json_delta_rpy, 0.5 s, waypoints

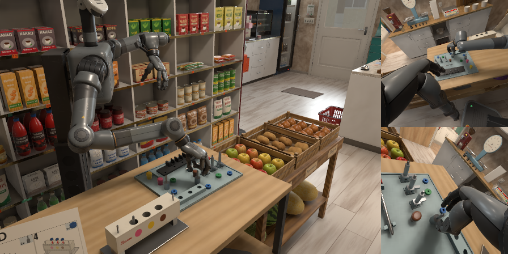R 479 -422 939, 0 -1 -100, 91 -43 1, 39, tips 17 19 123, 26 75 124, 6 74 125, -13 40 66. L 320 -35 1220, -37 -12 -92, -69 69 19, 96, tips 17 13 122, 29 -106 123, 6 -107 125, -18 -107 121. Base. Camera 259 -1512 1616, 16 90 -40, 99 -17 0

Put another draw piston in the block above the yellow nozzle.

{"right": {"position": {"x": 0.3, "y": -0.1, "z": -35.7}, "rotation": {"roll": 0.5, "pitch": 0.0, "yaw": 0.0}, "thumb": {"thumb_x": -0.1, "thumb_y": 1.0, "thumb_z": 0.0}, "index": {"index_x": -0.1, "index_y": -1.0, "index_z": 0.0}, "middle": {"middle_x": 0.0, "middle_y": -1.5, "middle_z": 0.0}, "ring": {"ring_x": -0.2, "ring_y": 0.0, "ring_z": 0.1}}, "left": {"position": {"x": 0.0, "y": 0.0, "z": -0.1}}}
